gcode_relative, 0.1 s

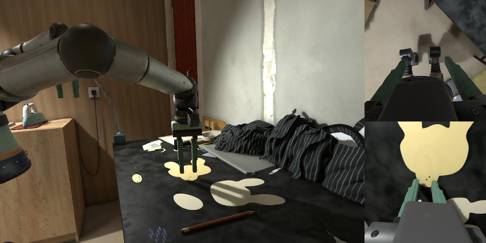R 319 -569 32, 0 1 -100, 55 -84 -1, 25. L 342 -65 254, 0 0 -100, 0 -100 0, 80. Camera -241 -841 266, 88 45 -16, 44 -89 -5

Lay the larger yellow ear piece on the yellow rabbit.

T1 G91 G1 X0.0 Y0.0 Z-3.0
